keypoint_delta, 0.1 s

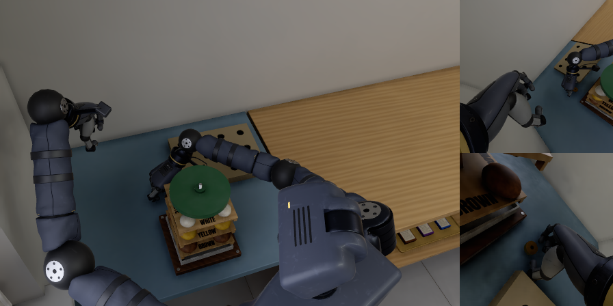R -129 1201 811, 0 100 0, -81 0 -59, 27, tips 16 18 107, 16 76 108, 7 44 74, -9 40 66, -21 39 60. L -266 822 716, 15 99 -5, -5 -4 -100, 24, tips 16 -20 106, 16 -74 108, 6 -43 74, -10 -40 66, -21 -39 60. Base. Camera 1199, 5 77 64, 100 -7 0

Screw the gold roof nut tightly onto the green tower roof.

R504499496501500507500500494t500500500i501499500m500500500l499500499 L500500500500500504499500495t500500501i500501500m500500499r500500500l500500500 B500500500
